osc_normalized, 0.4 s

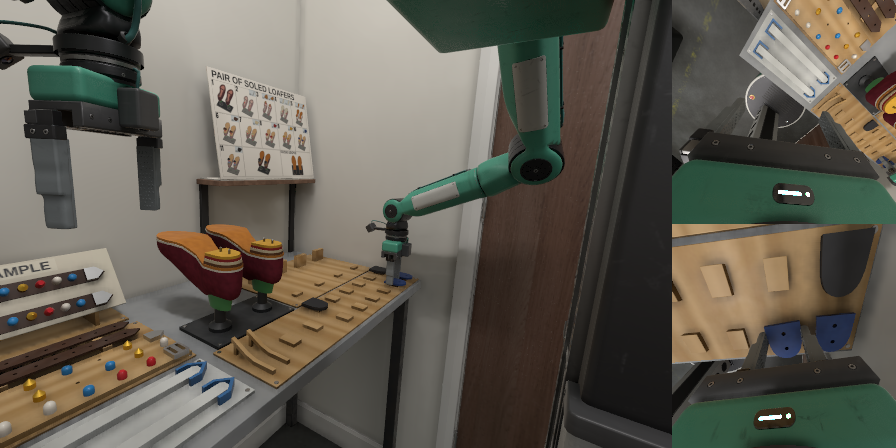R 346 -556 21, 0 0 -100, 9 -100 0, 48. L 340 193 301, 0 0 -100, 50 -86 0, 110. Base. Camera -37 343 353, 55 -82 -18, -83 -56 5

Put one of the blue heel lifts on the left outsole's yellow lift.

[0.071, 0.229, 0.338, 0.000, 0.000, 0.000, 0.32, -0.002, -0.002, 0.001, 0.000, 0.000, 0.000, -1.00, 0.000, 0.000, 0.000]
